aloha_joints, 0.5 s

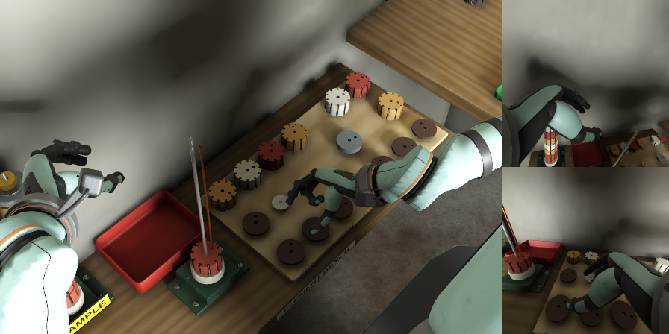R joints 23 47 -61 119 5 -59 135, 397 -91 72, 19 62 -76, 96 -29 1, 34, tips 13 7 105, 12 71 106, 5 36 61. L joints 27 45 4 126 91 -85 91, 469 181 381, 8 -81 -57, -100 -9 -1, 40, tips 13 -13 104, 18 -65 105, 4 -66 105. Torso joints 266. Base. Camera 32 378 949, 44 -43 -79, -72 -70 -2
[0.478, 0.780, 0.075, 2.203, 1.592, -1.491, 1.584, 0.49, 0.013, -0.013, 0.104, 0.018, -0.065, 0.105, 0.004, -0.066, 0.105, 0.394, 0.823, -1.061, 2.075, 0.094, -1.030, 2.350, 0.42, 0.013, 0.007, 0.105, 0.012, 0.071, 0.106, 0.005, 0.036, 0.061, 0.266, 0.000, 0.000, 0.000]

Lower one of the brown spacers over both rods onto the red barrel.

[0.478, 0.777, 0.073, 2.200, 1.590, -1.491, 1.581, 0.50, 0.012, -0.013, 0.104, 0.018, -0.065, 0.105, 0.004, -0.066, 0.105, 0.228, 0.889, -1.000, 2.148, -0.016, -1.086, 2.468, 0.42, 0.013, 0.008, 0.105, 0.012, 0.072, 0.106, 0.005, 0.037, 0.062, 0.267, 0.000, 0.000, 0.000]
